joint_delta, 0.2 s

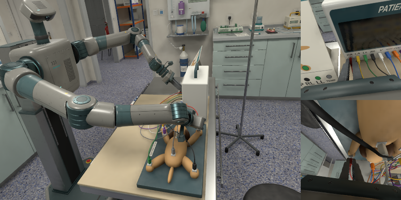R joints 78 21 -89 48 126 -51 -64, 845 -60 84, 23 70 -68, -95 30 -1, 11. L joints 98 55 -124 108 34 -45 -95, 723 361 73, 70 0 -72, 1 -100 0, 11. Torso joints 685. Base. Camera 899 -872 641, -29 85 -44, 96 27 -10

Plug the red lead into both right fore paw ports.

R490487502474499490487489 L495490504481496511501489 B500500500
